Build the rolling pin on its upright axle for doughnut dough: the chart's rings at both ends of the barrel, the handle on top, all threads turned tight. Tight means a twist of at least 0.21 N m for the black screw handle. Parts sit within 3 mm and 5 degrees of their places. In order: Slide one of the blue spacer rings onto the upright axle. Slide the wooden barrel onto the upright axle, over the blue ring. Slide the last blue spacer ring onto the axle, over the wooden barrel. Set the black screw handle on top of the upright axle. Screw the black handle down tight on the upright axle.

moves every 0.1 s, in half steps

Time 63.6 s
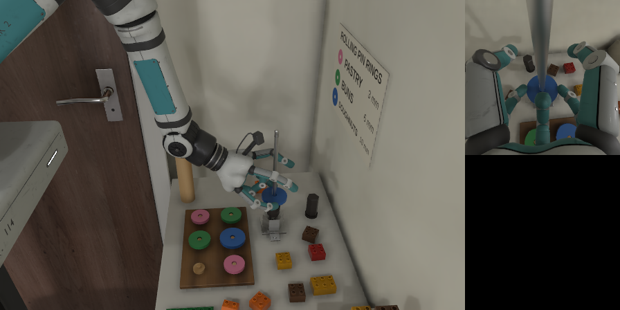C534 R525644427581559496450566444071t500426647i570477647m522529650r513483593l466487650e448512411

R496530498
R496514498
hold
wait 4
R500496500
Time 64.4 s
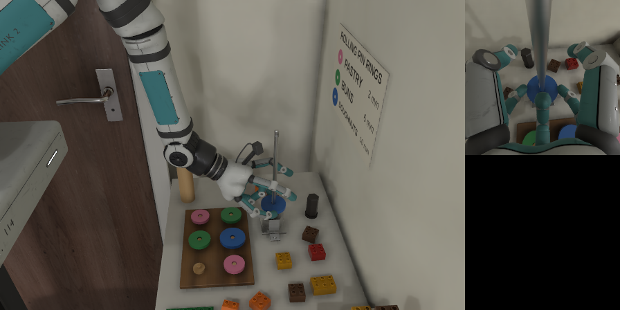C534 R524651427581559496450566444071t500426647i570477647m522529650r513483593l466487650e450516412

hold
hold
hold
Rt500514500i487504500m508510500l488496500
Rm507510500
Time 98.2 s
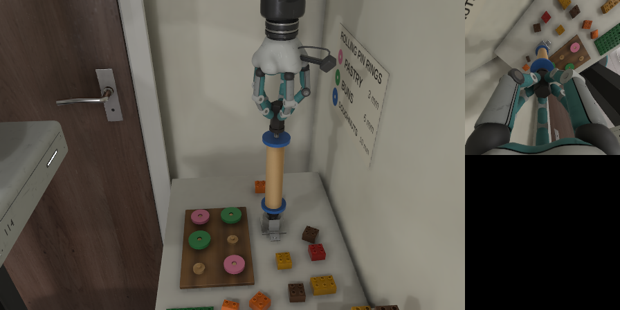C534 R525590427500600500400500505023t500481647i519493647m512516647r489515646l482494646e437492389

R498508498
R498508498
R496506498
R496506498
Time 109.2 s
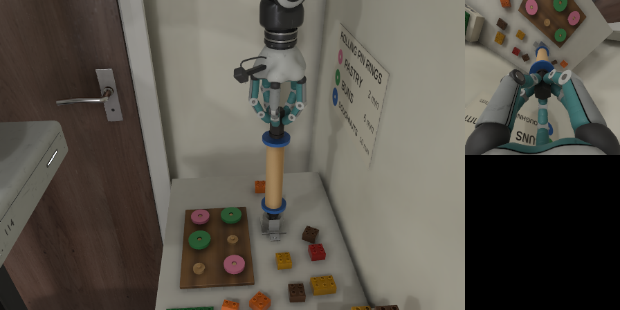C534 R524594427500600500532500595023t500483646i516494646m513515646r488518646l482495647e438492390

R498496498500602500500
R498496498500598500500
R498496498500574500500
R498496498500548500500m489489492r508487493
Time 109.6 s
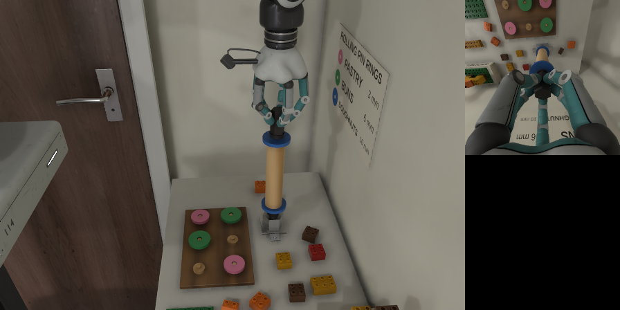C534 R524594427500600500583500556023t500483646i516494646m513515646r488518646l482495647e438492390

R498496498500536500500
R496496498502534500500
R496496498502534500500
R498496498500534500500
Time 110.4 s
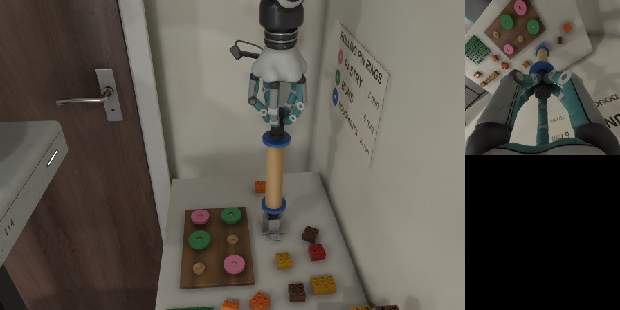C534 R524594427500600500600500502023t500483646i516494646m512515646r488518646l482495647e438492390

R498496498500534500500i488506492m488488491
R498496498500532500500
R496496498500532500500
R496496498500534500500
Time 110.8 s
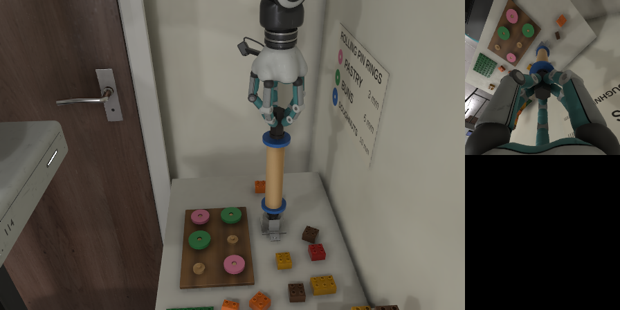C534 R524594427500600500597500476023t500483646i516494646m512515646r488518646l482495647e438492390

R498496498502534500500
R498496498502534500500
R498496498500534500500
R498496498500538500500
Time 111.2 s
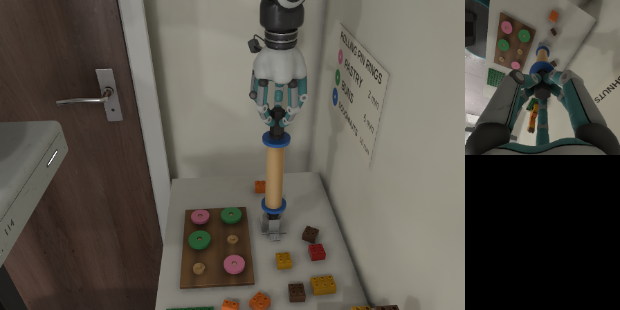C534 R524594427500600500589501455023t500483646i517494646m512515646r488518646l482495647e438492390

R496496498500562500500i488506493
R496496498500588500500
R498496498500600500500
R498498498500604500500
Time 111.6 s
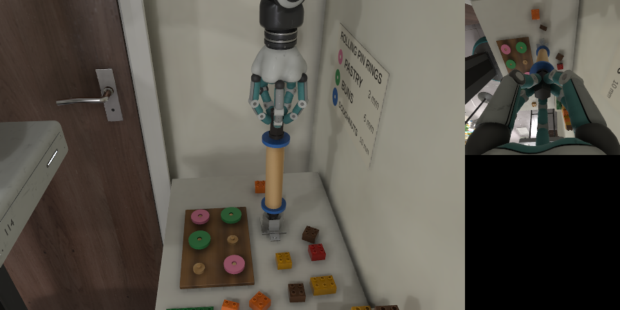C534 R524594427500600500545500411023t500483646i517494646m512515646r488518646l482495647e438492390

R498498498500604500500
R496496498500602500500
R496496498500602500500
R498498498500602500500
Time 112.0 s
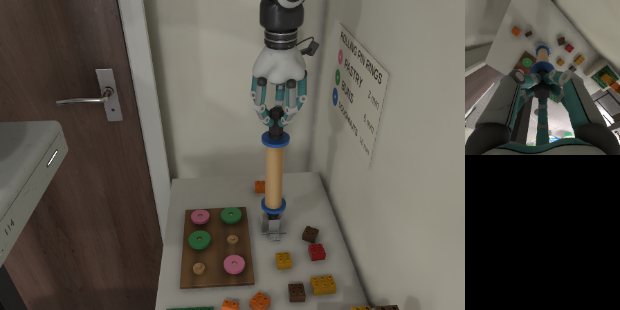C534 R524594427500600500469500405023t500483646i517494646m512515646r488518646l482495647e438492390

R498498498500604500500
R498496498500596500500i489507494m487488491
R496496498500560500500
hold
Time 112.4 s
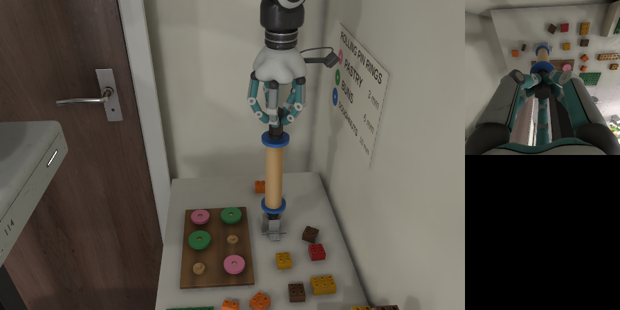C534 R524594427499600500419500441023t500483646i517494646m512515646r488518646l482495647e438493390

hold
hold
R498498498500498500500t500505497i494503497m494494496r504493496l508503496
R498498498500496500500t500499500i499500500m500499500r501500500l501500500
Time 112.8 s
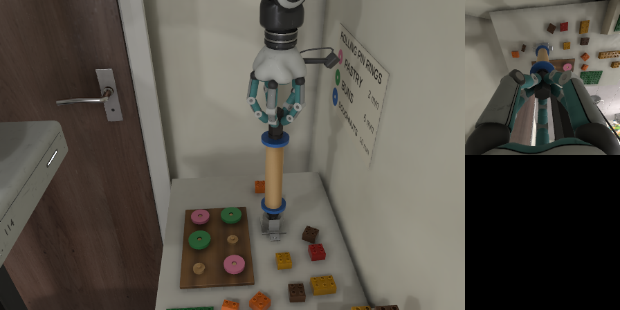C534 R524594427499600500418500443024t500483646i517494646m512515646r487518646l481494647e438492390

R498496498500492500500i501500500m500501500r500501500l499500500
R498498498500482500500m500501500r500501500
R498498498500448498500t500499499i501500499m500501499l499500499
R498498498502414498500i501499499m501501499r500501499
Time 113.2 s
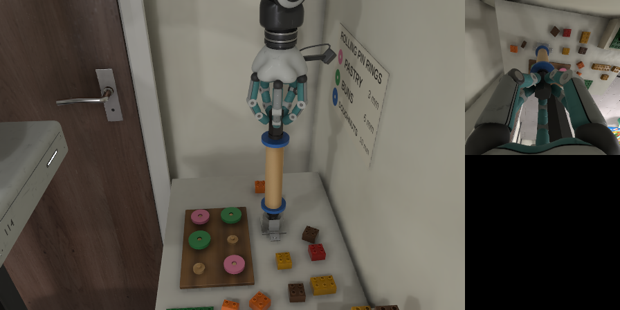C534 R524594427500600500431500428027t500481646i518494647m513517647r486520647l480493647e438492390

R498498498502398500500t500495500i505498500m503503500r497504500l495499500
R498498498500396500500t500493501i508497500m504505500r496505500l494499500
R498498498500396500500i506498500r497503500
R498498498500396500500m501502500l498499499
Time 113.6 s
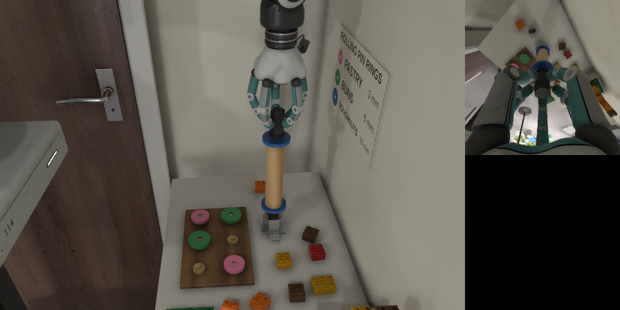C534 R524594427499600500512500401039t500474647i525492646m516522646r483524646l474492647e438493390

R498498498500396498500r500499500
R498498498500396498500r501498500l501500500
R498496498500396500500
R498498498500396500500
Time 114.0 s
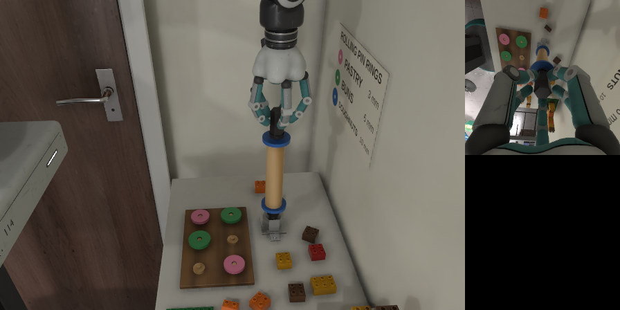C534 R525594427500600500579500439038t500474647i525492646m516522646r484522646l475492647e438493390

R498498498502396500500
R498498498500396500500
R498498498500396500500
R496498500500396500500
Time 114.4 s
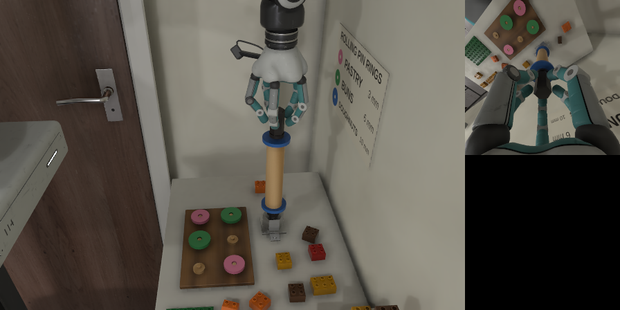C534 R525594427500600500600500503037t500474647i525492646m516522646r484522646l475492647e438493390

R498496498500396500500
R498496498500396500500
R498498498502396500500
R498498498502396500500
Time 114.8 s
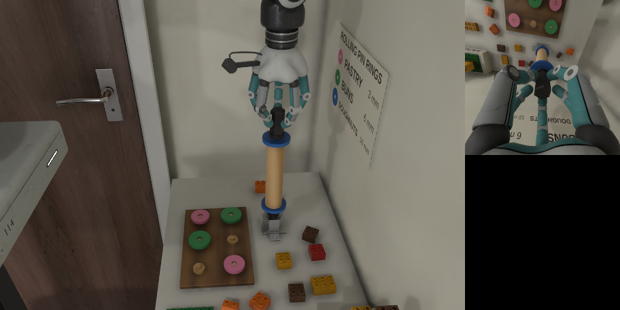C534 R525594427499600501560500580037t500474647i525492646m516522646r484522646l475492647e438493390

R498498498500396498500
R498498498500396498500
R496498498500396500500
R498498498500396500500
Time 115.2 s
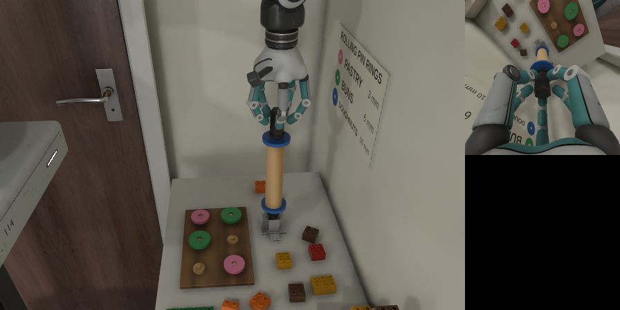C534 R525594427499600500495500600037t500474647i525492646m516522646r484522646l475492647e438493390

R498498498500396498500
R498498498500396498500
R498496498500396500500
R498498498500396500500
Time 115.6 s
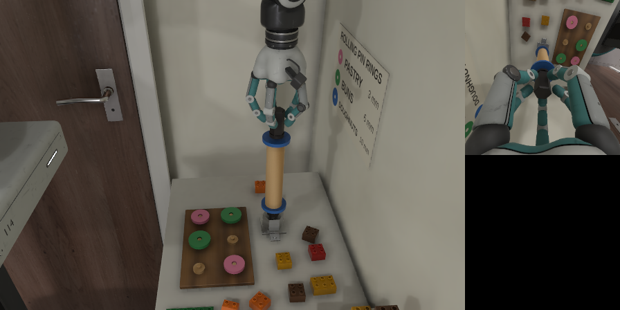C534 R525594427500600500419500559037t500474647i525492646m516522646r484522646l475492647e438493390

R498498498502396500500
R498498498502396500500
R498498498500398498500
R496498498500424498500
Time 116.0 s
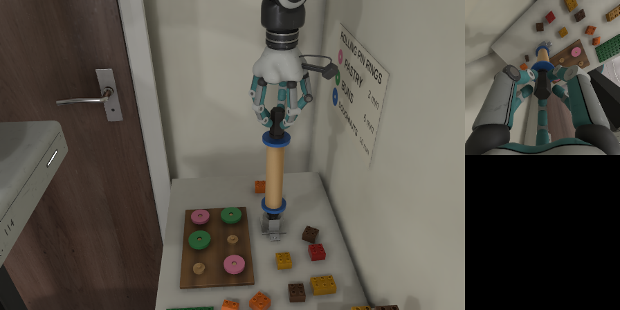C534 R525594427500600500401500487037t500474647i525492646m516522646r484522646l475492647e438493390

R496496498500466500500
R498496498500492500500
hold
Rt500501500l501500500
R498498498500502500500t500504500i497501501m498497501r502497501l504501500
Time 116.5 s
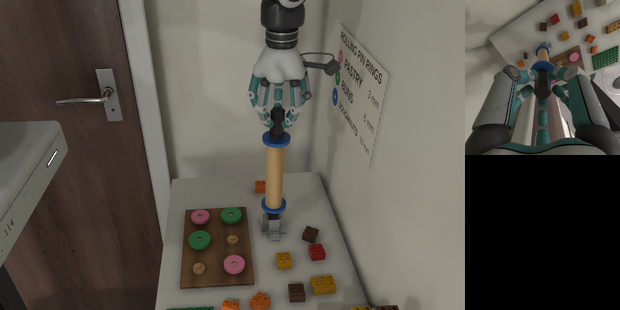C534 R525594427500600500402500478037t500474647i525492646m516522646r484522646l475492647e438493390

R498498498500504500500t500505500i496501501l505502500
R498498498500504500500t500506500i496501500m497496500r503496500l505502500
R496498498500506500500t500506500i494502500m496495500r504495500l505502500
R496498498500532500500t500505500i494502500m496495500r504495500l505502500
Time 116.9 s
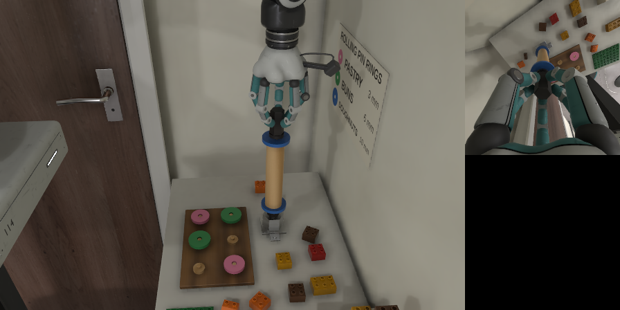C534 R525594427499600500402499482027t500480647i521493647m513518647r487518647l480494647e438493390

R498498498500570500500t500501500i495502500m499499500r503495500l506502500
R498498498500594500500t500504498i496501498m497496497r502496497l504501498
R498500498500602500500t500508496i491503494m493491494r505491494l510502494
R498500498500604500500t500512494i485505491m489487491r508487491l514504491
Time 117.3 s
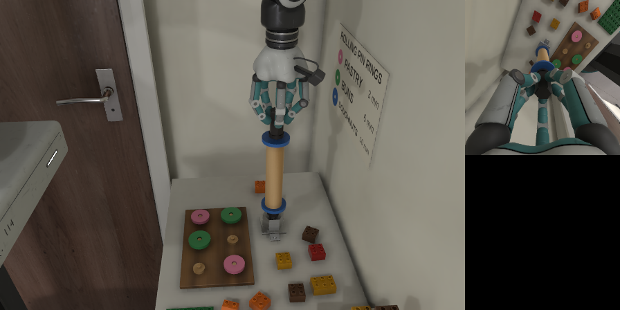C534 R525594427499600500410499544024t500481647i520493647m513517647r488517647l482495647e438493390

R498498498500602500500t500512493i484506491m489486491r509486491l516504491
R498498498500602500500
R498496498500604500500
R498496500500604500500
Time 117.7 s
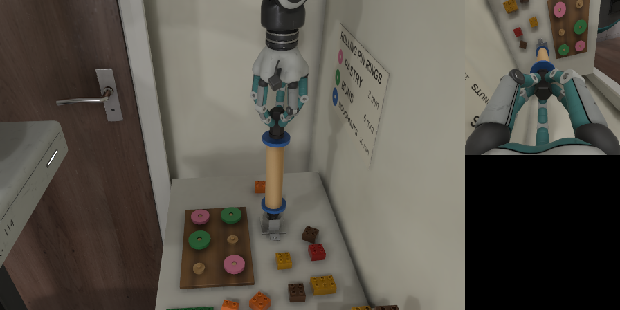C534 R525594427499600500468500595023t500482646i519494647m512516647r489516647l483495646e438493390

R498496500500602500500
R498496498500602500500
R498496498500602500500
R498496498500602500500
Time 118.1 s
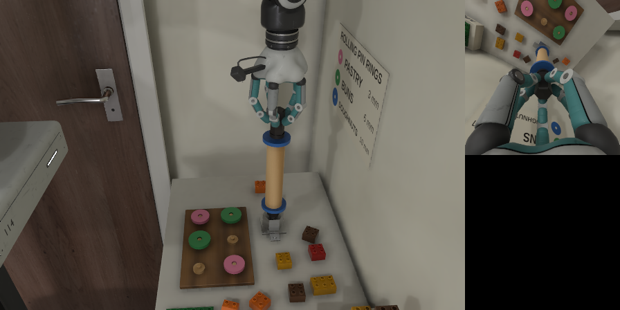C534 R525594427500600500543500590023t500482646i519494647m512516647r489516646l483495646e438493390

R498496498500604500500
R498496498500586500500
R498496498500556500500
R496496498500540500500
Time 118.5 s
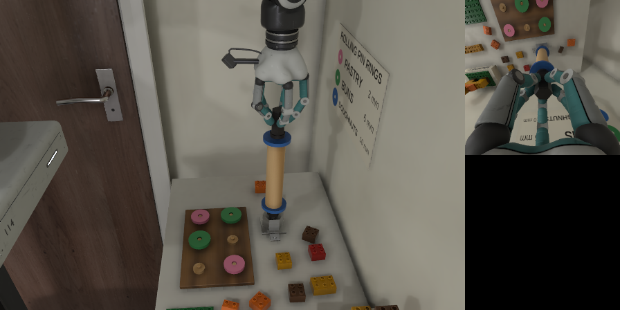C534 R525594427500600500588500548023t500482646i519494647m512516647r489516646l483495646e438493390

R496496498500534500500
R498496498500534500500
R498496498500534500500
R498496498500534500500
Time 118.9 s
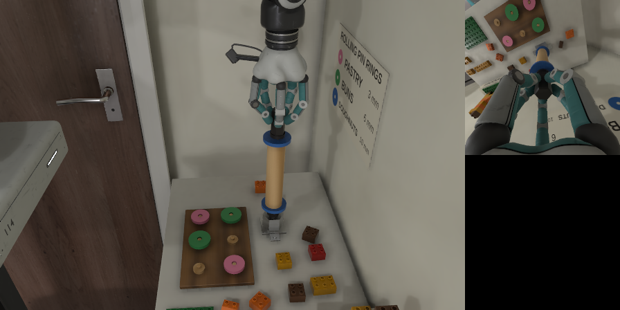C534 R525594427500600500597500523023t500482646i519494647m512516647r489516646l483495646e438493390

R498496498500534500500
R498496498500532500500
R498496498500532500500
R498496498500534500500
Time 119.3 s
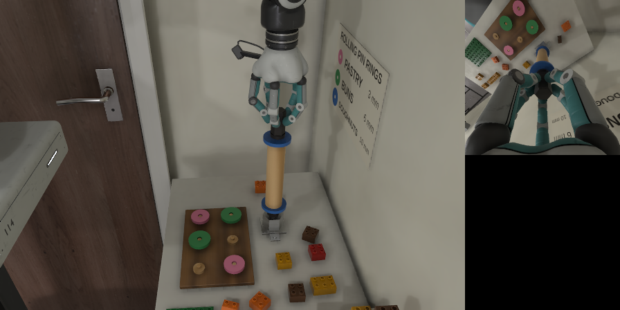C534 R525594427500600500600500501023t500482646i519494647m512516647r489516646l483495646e438493390

R496496498500534500500
R496496498500552500500
R498496498500580500500t500511495i484505491m491486492r509488492
R498496498500598500500
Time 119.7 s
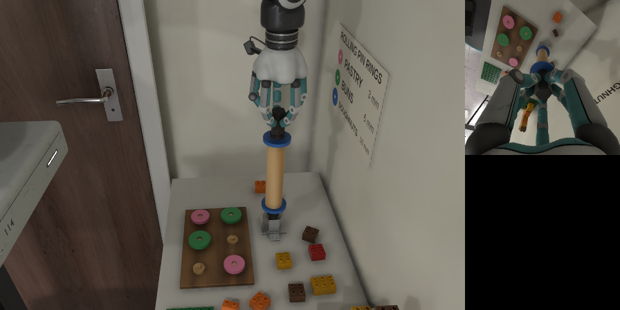C534 R525595427499600500594500465023t500482646i519494647m512516647r489516646l483495646e438493390

R498496498500602500500
R498498498500602500500
R498498498500602500500
R496496498500604500500
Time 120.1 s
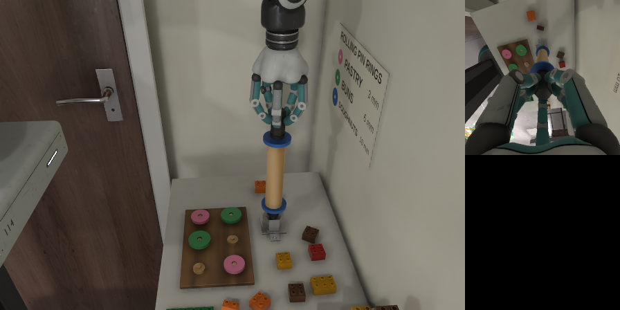C534 R525595427499600500534500406023t500482647i519493647m512516647r489516646l483495646e438493390

R496496498500604500500
R498498498500602500500
R498498498500602500500
R498496498500604500500
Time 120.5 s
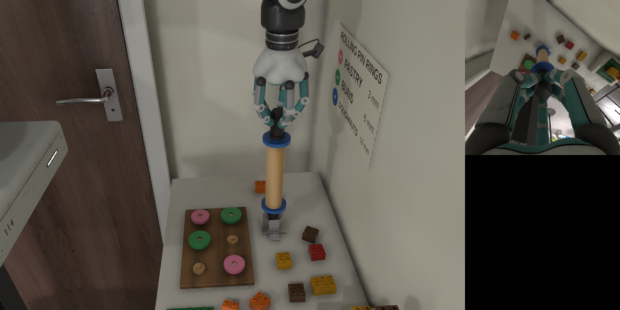C534 R525595427499600500467500406023t500482647i519493647m512516647r489516646l483495646e438493390

R498496498500602500500t500512494l515503492
R498496498500576500500
R496496498500534500500
hold
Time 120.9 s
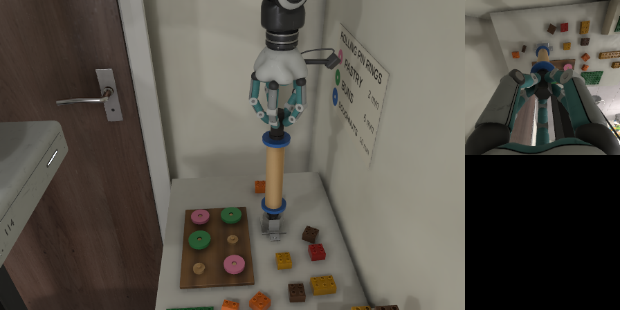C534 R525595427500600500417500444023t500482647i519493647m512516647r489516646l483495646e438493390

hold
hold
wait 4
R498496498500498500500t500508496i489504494m493490494r506491495l511502494
R498496498500496500500t500502499i497501499m498497499r502497499l503501499
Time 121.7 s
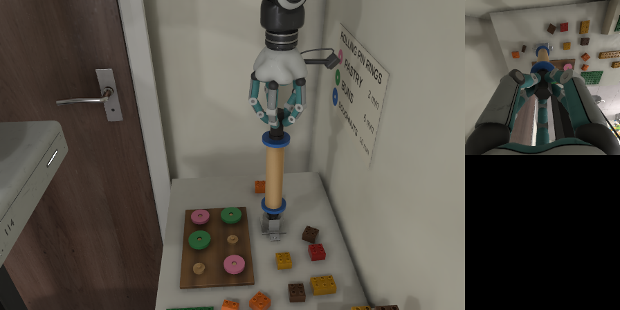C534 R525595427500600500418500443023t500482647i519493647m512516647r489516646l483494647e438493390

R498496498500492500500t500499500i501500500m501500500r500501500l499500500
R498496498500482500500m501500500r500501500
R498496498500448500500m501500499r500501499l499500499
R498498498502414500500t500499499i500500499m501501499r500501499
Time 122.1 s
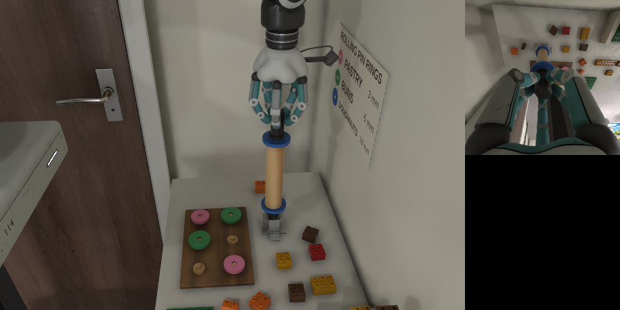C534 R525594427499600500431499428026t500480647i521493647m513518647r488517647l481494647e438493390

R496498498502400500500t500497499i503499499m502502499r498503499l497499499
R496498498500396498500t500493500i506498500m504505500r496506500l494498500
R498498498500396498500t500494500i505498500m503504500r496505500
R498498498500396500500t500497500i502499500m501502500r498502500
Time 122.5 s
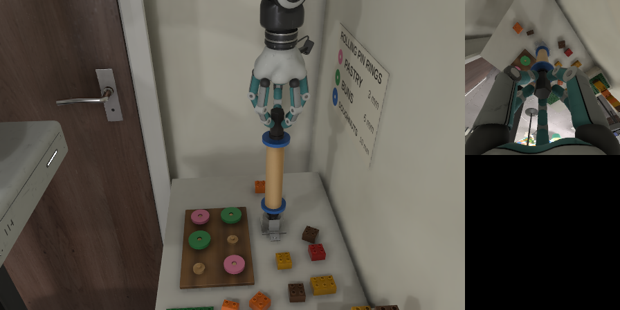C534 R525594427500600500491500400034t500475647i524492646m516521647r486521646l478493646e438493390

R498498498500396500500
R498498498502396500500r500499500
R498496498502396500500
R498498498500396498500
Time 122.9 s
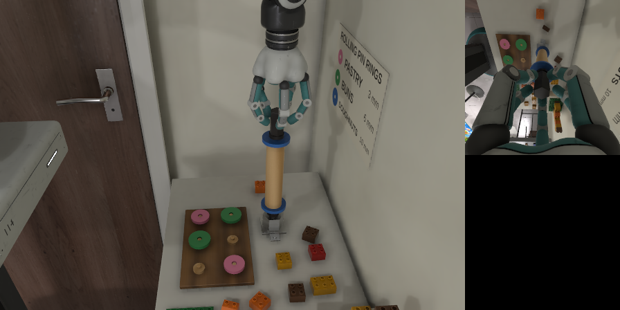C534 R525594427499600501572501431038t500474647i525492646m516522647r484521646l475492646e438493390

R498498498500396498500
R496498498500396500500
R498498498500396500500
R498498498500396500500
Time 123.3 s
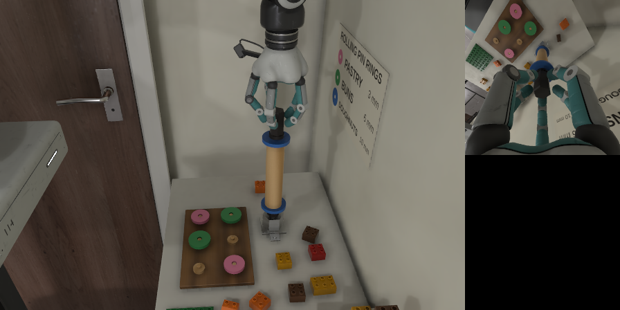C534 R525594427500600500600500503037t500474647i525492646m516522647r484521646l475492646e438493390

R498498498500396500500
R498496498500396500500
R498496498500396498500
R496498498500396498500
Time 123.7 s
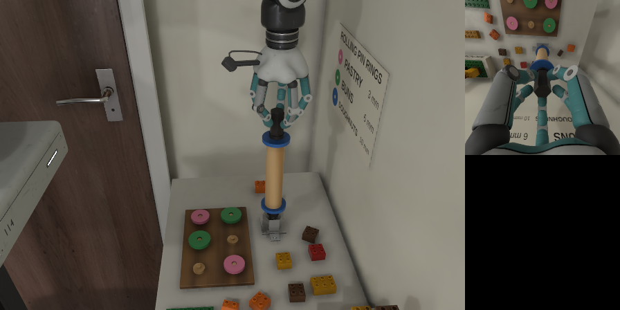C534 R525594427500600500568500573037t500474647i525492646m516522647r484521646l475492646e438493390

R496498498500396500500
R498498500500396500500
R498498498500396500500
R498498498500396500500
